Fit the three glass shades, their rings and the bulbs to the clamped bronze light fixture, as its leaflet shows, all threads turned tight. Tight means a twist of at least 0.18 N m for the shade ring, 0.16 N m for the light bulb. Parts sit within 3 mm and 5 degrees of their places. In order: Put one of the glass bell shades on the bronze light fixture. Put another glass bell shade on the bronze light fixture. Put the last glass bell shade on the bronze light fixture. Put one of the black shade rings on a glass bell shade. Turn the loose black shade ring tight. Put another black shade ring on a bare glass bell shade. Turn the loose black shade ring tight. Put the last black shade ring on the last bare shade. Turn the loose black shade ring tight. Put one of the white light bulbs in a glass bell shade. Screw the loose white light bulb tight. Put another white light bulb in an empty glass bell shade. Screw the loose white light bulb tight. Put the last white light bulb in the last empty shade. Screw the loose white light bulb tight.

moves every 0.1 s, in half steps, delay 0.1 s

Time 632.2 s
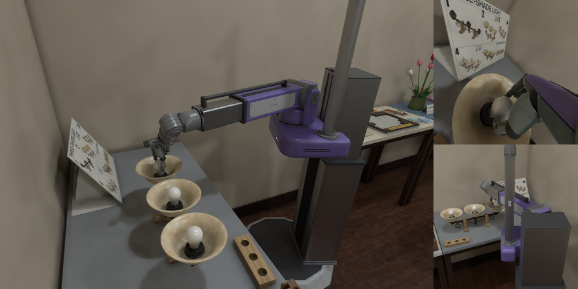C527 R445635475501600500437500578026t515515622i515578623m507532570r492528566l483530557e485584470

R502498502500386502500t501500500m500503510r500502508l500501510
R502498500498388502500t501502500m500503511r500501506l499502508
R502498502498388502500m500502507r500500505
R502496502498386502500m499501506r499501503l500501504
R500496502496388501500m499501503
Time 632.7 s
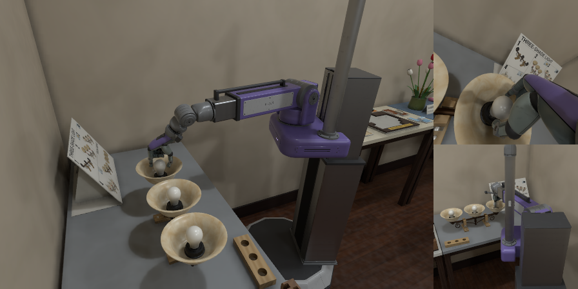C527 R445635475501600501400501492031t515513622i515582623m507535583r492530575l482532567e494583492

R500498502496388501500m500501502r500501502l500501502
R500498502496388499500l500501502
R502498502496388499500
R500496502496390499500
R500496502496396499500
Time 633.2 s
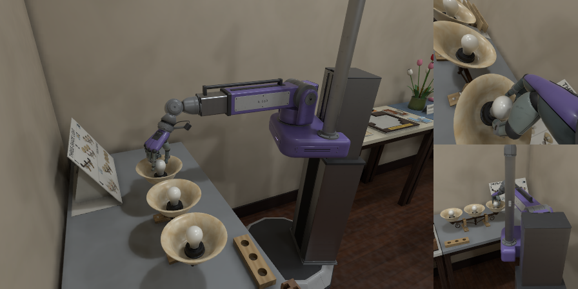C527 R445635475500600502449501414031t515513622i515582623m507536586r492531578l482533570e480583508

R502496500498410498500
R502496502498444498500
R502498502498476498500
R502498502
hold
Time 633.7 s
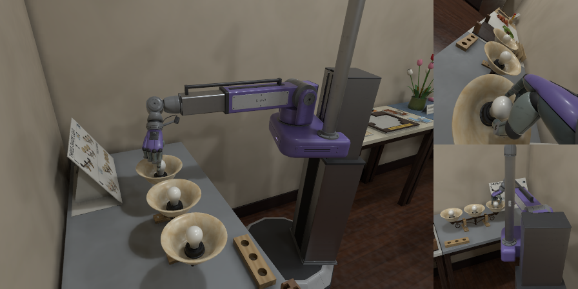C527 R445634475499600500509500400031t515514622i515582623m507536587r492531579l482533571e463584509

hold
R502498502500502500500t500503500i500499500
R502498502500504500500t500506500i500496500
R502498502500506500500t500509500i500492500
R502498502500508500500t500509500i500490500
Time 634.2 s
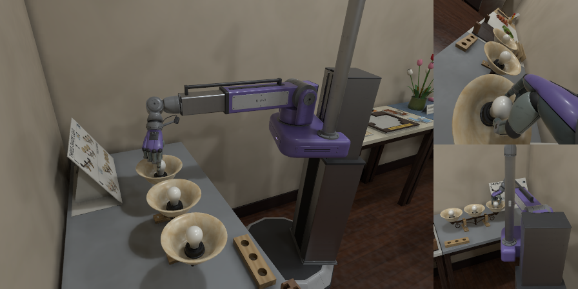C527 R445635475500600500507500400026t515517622i515580623m507537587r492531579l482533571e463584509

R502498502500516500500t500496500i500494500
R502498500500526500500t501504499i501495500m500499499r500500498l501500499
R502498502500552500500t502513497i502488499m500498496r500499496l501499496
R502498502500578500500t502520495i502482497l502499496
R503496505500592502500m500498496r500499496l502499496
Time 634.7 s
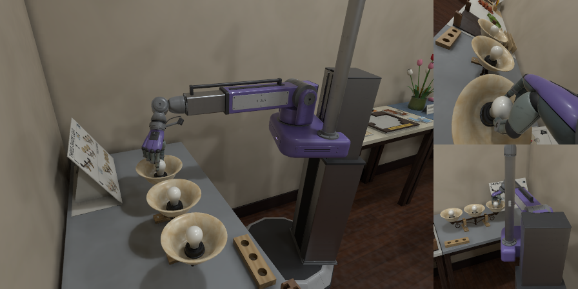C527 R445635474501600500480501402022t515518622i516576623m507535584r492531576l482532568e469584509

R502496502500592502500t502524494i502477495m500498496r500499496l501499496
R502496502500582502500m500498496r500499496l501499496
R502494502500570502500m500499496r500499496l501499496
R501494504500562502500t506523494m500499496r500499496l501500496
R501496504502560502500i501478496m500499496r500499496l501500497
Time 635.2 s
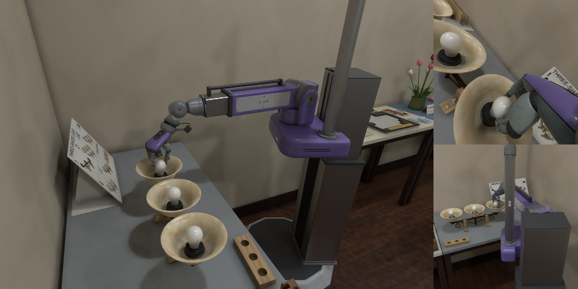C527 R445635474501600500422501438020t511519622i517575623m507533579r492529571l484530562e486584505

R501496504502560502500t509523494m500499496r500499496l500500497
R502494502500558502500m500499496r500499496
R502498502498480500500
Rt511523494m500500497r500500497l500501499
R502498500500472500500
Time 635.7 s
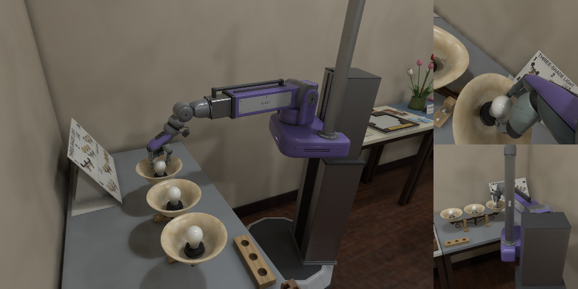C527 R444635475501600500411500455019t515519622i515575623m507531573r492528567l483530558e492584499

Rt503523494m500501498r500500497
hold
R505498497498508500500
R505496497500522502500
R505496497500532502500
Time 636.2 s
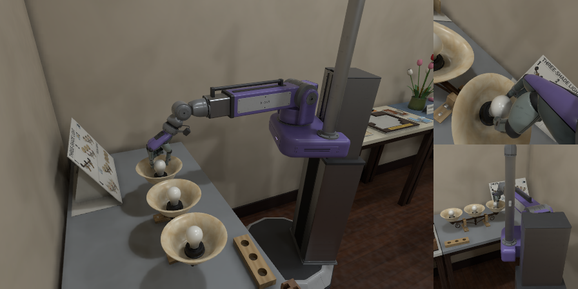C527 R444635475501600500411500455019t515519622i514575623m507532570r492528565l483531557e490584501

R505496497500538500500
R505496497500540500500
R504496499500540500500t510523494m500500499r499501498
R502498502500490500500
R502498502500476500500t515523494
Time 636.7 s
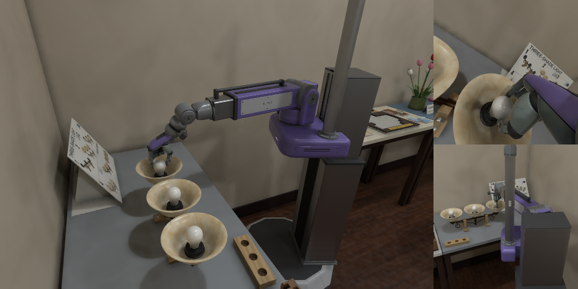C527 R445635475500600500402500483018t507520621i516575623m507532570r492528564l483531557e494584495

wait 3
R502496498t508515497i501485498r500500499
Rt502504500i500497500r500500499l501500500
R502494500t500499500i500501500r499500500l500500499
R502494500r499500500l499500500
R502494500t501500500i500501500r499500500l500500501
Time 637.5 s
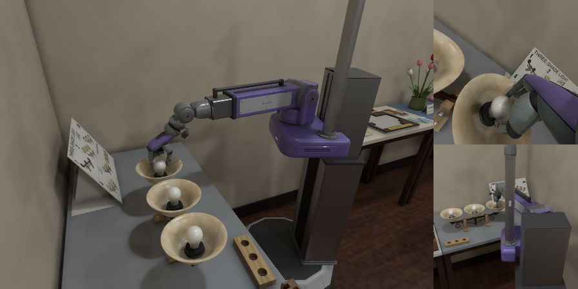C527 R444635475500600500404500471021t511518622i515576623m507532570r492528564l483531556e493584498

Rt501500500r501500500
Rt501497500i500503500r501500500l501500500
Rt502494500i500506500m500501507r500500503l501499504
Rt503495500i500505500m500502509l500500509
Rt502498500m500502509r499502509l500499508
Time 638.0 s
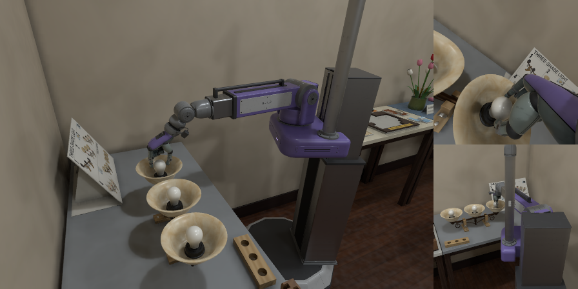C527 R445634475500600500404500471027t512514622i515580623m507532571r492528565l483531557e493583497

R502488502t502498500i500503500m499503509r500501506l500501508
R502468502500502502500t501495500i500506499m500501503l500501505
R504456503499510506500t501491500i500509499m500501503r500501503l500502504
R504454503498520510500t500489500i500510498m500501503r500501503l500501502
R505460503495528513500t500489500i500510498m500501505l500501503
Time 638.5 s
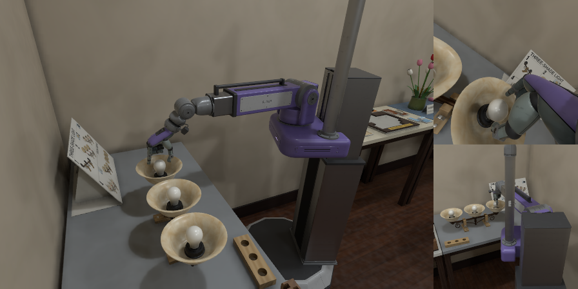C527 R445629475498600500404498474039t515507622i515588622m507535582r492530575l482531567e494580497

R504460503495532515500t500489500i500510498r500501502
R505462503495534517500t500490500i500509498
R506462501495534517500l500500502
R507464504493534517500
R507464504491534516500
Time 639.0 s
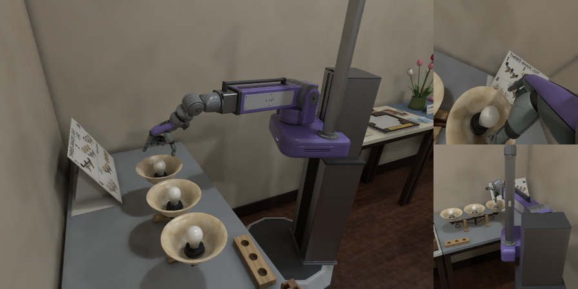C527 R445620475485599498401485501063t515491622i515602619m507536587r492531578l482532570e502575492

R509464506491534516500
R511464504491534516500
R513466507489534516500
R515468507487532516500
R516470509487530514500
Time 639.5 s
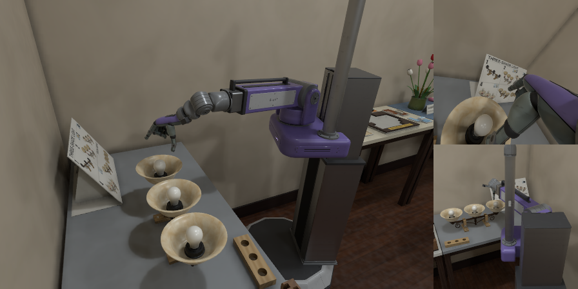C527 R447611476470595496409473531064t515490622i515603619m507536587r492531578l482532571e509573487

R517474507489526512500
R518476510492522511500
R520474510493516507500
R518478510495510503500
R511488506
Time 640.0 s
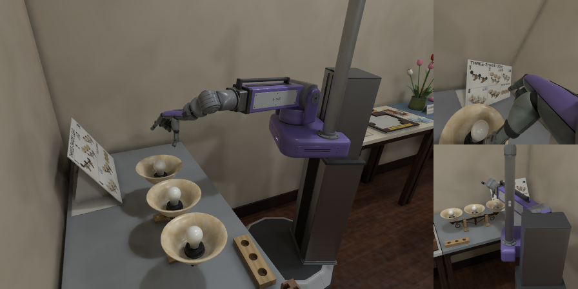C527 R451604478460591494421469552064t515490622i515603619m507536587r492531578l482532571e515570485

hold
hold
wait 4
R500500500
hold
hold
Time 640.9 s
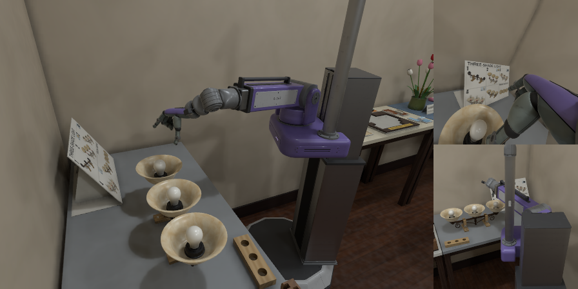C527 R452603478459591494422469554064t515490622i515603619m507536587r492531578l482532571e516569484

hold
hold
hold
hold
hold
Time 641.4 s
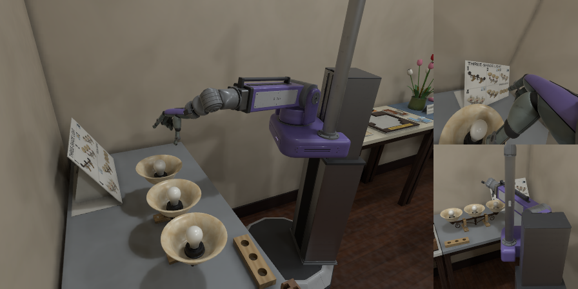C527 R452603478459591494422469554064t515490622i515603619m507536587r492531578l482532571e515570484

hold
hold
hold
hold
hold
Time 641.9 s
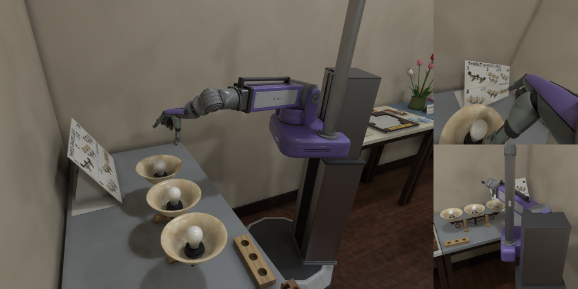C527 R452603478459591494422469554064t515490622i515603619m507536587r492531578l482532571e515570484

done
